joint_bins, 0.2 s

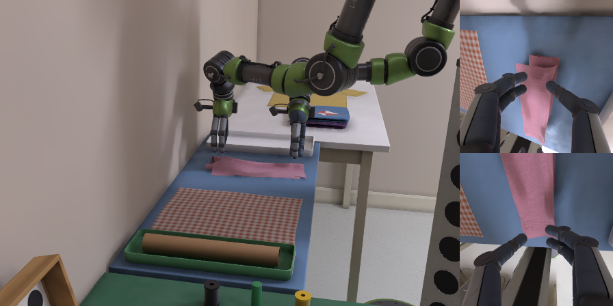R joints -40 9 76 53 -84 89, 349 156 842, -13 18 -97, 56 -80 -23, 29, tips 0 -24 145, 12 23 147, -12 23 146. L joints 9 10 81 20 -81 115, 525 288 842, -17 24 -95, 55 -78 -30, 30, tips 0 24 145, 12 -23 147, -12 -23 147. Torso joints 729. Base. Camera -571 1278 1365, 68 -64 -34, -68 -73 1

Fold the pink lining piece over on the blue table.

107 131 132 100 136 151 61 128 128 128 128 128 128 128 128 128 149 119 139 155 125 107 62 128 128 128 128 128 128 128 128 128 128 128 128 128
